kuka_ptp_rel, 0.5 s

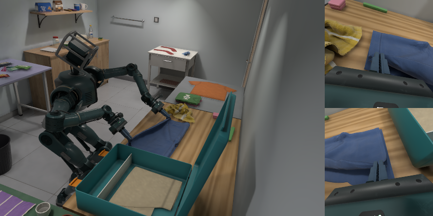R joints 118 74 -122 137 -140 73 88, 464 -316 861, 74 -20 -64, -27 -96 -1, 3. L joints 104 22 -121 89 -147 39 93, 665 50 840, 83 -24 -50, -27 -96 0, 3. Torso joints 229. Base. Camera 694 -1451 1646, -4 89 -45, 99 9 9

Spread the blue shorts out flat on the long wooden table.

R: PTP_REL {A1 -2.75, A2 0.59, A3 -1.15, A4 1.13, A5 -4.09, A6 -0.33, A7 2.23}
R: GRIP(5.2)
L: PTP_REL {A1 -1.72, A2 0.63, A3 0.46, A4 0.89, A5 -2.65, A6 0.88, A7 1.25}
L: GRIP(0.3)
